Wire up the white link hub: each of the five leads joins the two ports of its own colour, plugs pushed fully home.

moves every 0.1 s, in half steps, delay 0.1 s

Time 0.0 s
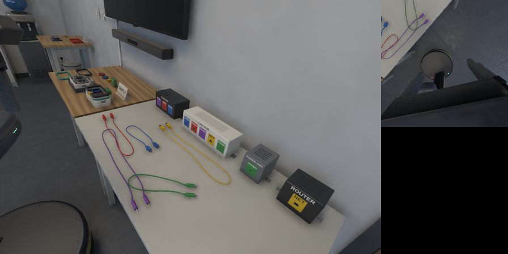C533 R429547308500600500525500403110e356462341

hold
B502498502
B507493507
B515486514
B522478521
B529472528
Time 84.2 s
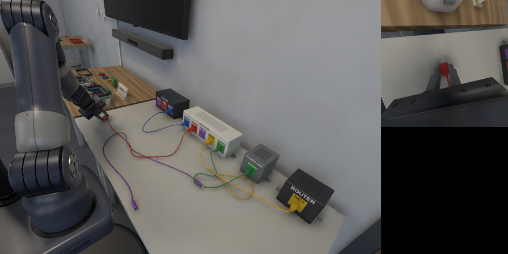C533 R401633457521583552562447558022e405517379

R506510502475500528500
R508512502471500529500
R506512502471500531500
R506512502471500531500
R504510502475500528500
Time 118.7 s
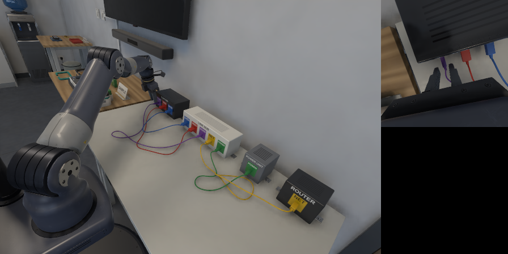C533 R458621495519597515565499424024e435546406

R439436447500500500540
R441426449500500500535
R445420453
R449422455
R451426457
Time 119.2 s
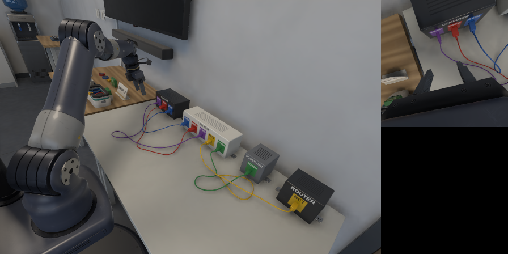C533 R442602482519597516565500424066e427526392

R459436463
R467450469
R476464478
R484476486
R494488492
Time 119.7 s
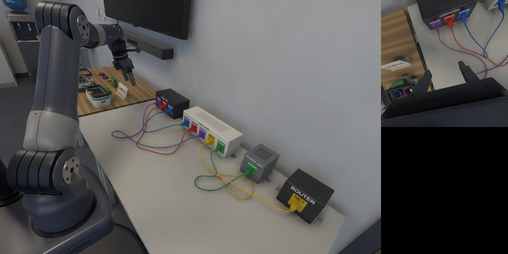C533 R433588474519597516565499424070e423517382

hold
hold
hold
hold
hold
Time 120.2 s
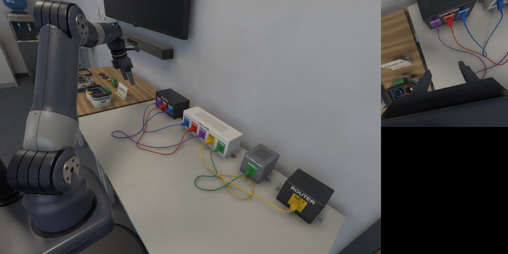C533 R432587474519597516565499424070e422516381

R500498498
hold
hold
hold
hold
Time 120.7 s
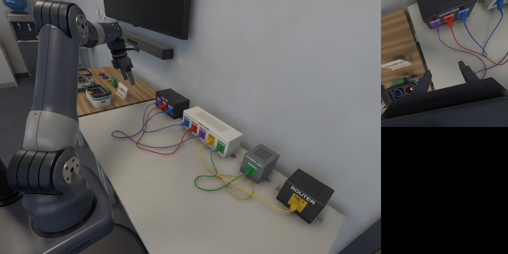C533 R432587474519597515565499424070e422516381

done
